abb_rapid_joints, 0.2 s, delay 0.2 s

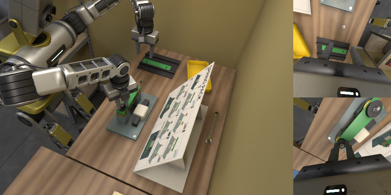R joints 130 17 -122 97 -52 72 102, 418 -53 125, 0 0 -100, 63 78 0, 21. L joints 123 54 -106 109 -68 95 -40, 399 237 156, 0 0 -100, -100 4 0, 54. Torso joints 359. Base. Camera 686 -518 823, -21 59 -78, 93 36 2
T_ROB_R: MoveAbsJ [130.4,16.8,-121.8,97.0,-51.7,71.5,101.7], vmax, fine, tool0;
T_ROB_R: g_MoveTo 21.3;
T_ROB_L: MoveAbsJ [123.4,54.4,-106.0,108.7,-68.3,94.9,-39.5], vmax, fine, tool0;
T_ROB_L: g_MoveTo 54.3;
Set_torso [359.5];
Set_base [0.0,0.0,0.0];

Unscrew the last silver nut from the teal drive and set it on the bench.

T_ROB_R: MoveAbsJ [136.1,13.0,-129.6,97.1,-44.0,66.1,138.4], vmax, fine, tool0;
T_ROB_L: MoveAbsJ [123.3,54.4,-106.1,108.7,-68.3,94.8,-39.5], vmax, fine, tool0;
Set_torso [360.3];
